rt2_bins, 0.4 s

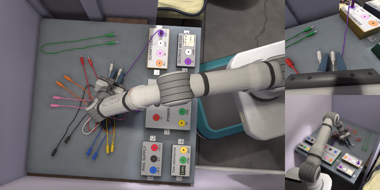R 592 -196 19, -48 -60 -64, -78 62 0, 21. Base. Camera 551 51 1427, -2 -9 -100, -96 27 -1

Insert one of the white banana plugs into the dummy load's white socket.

0 128 128 126 128 128 128 255 128 128 128
